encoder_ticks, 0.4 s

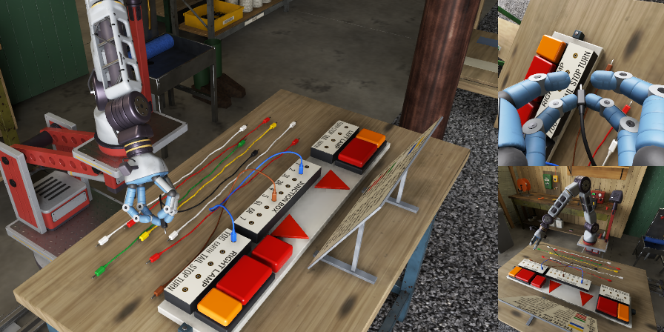R joints 37 15 118 41 7 82, 808 -359 1021, 58 -34 -74, -79 -46 -41, 20, tips 18 -18 131, 18 18 131, -18 11 145, -18 -11 144. Torso joints 353. Base. Camera 1449 -960 1807, -45 67 -60, 83 56 1
2471,2220,3385,2512,2127,2978,20,18,-18,131,18,18,131,-18,11,145,-18,-11,144,353,0,0,2048

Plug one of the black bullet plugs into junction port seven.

2420,2299,3169,2351,2527,3041,19,18,-18,131,18,18,131,-18,-7,135,-18,8,135,353,0,0,2048
